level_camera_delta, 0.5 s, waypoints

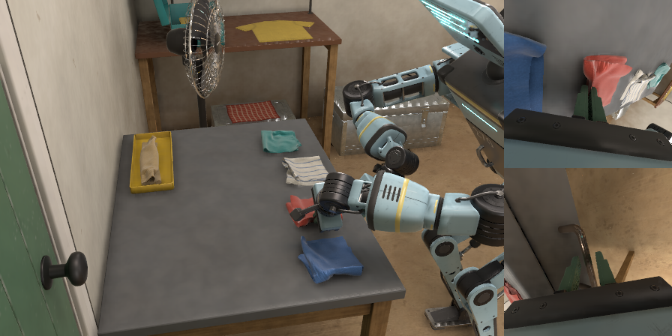R 288 876 1137, -56 82 -9, 81 57 14, 27. L 155 772 992, -10 79 60, -13 -61 78, 3. Base. Camera 1554, -1 53 85, 100 2 0

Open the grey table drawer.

R500500500500500500473 L500500500500500500501 B500500500
